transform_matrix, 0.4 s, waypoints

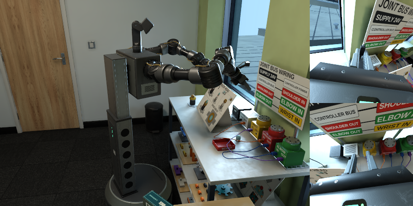R 522 -535 1134, 67 -17 -73, -24 -97 0, 29. L 677 -258 1122, 63 -71 -31, -75 -66 0, 12. Base. Camera -590 -1479 1601, 42 82 -38, 88 -47 -2
right matrix: 0.705 -0.245 0.666 0.522 -0.177 -0.970 -0.169 -0.535 0.687 0.001 -0.727 1.134; gripper: 0.029
left matrix: 0.208 -0.748 0.630 0.677 -0.234 -0.664 -0.710 -0.258 0.950 0.000 -0.313 1.122; gripper: 0.012
base: 0.000 0.000 0.000

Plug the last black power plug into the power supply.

right matrix: 0.703 -0.252 0.664 0.519 -0.183 -0.968 -0.174 -0.537 0.687 0.001 -0.727 1.134
left matrix: 0.219 -0.714 0.665 0.690 -0.224 -0.701 -0.677 -0.224 0.950 0.000 -0.313 1.122; gripper: 0.000
base: 0.000 0.000 -0.050
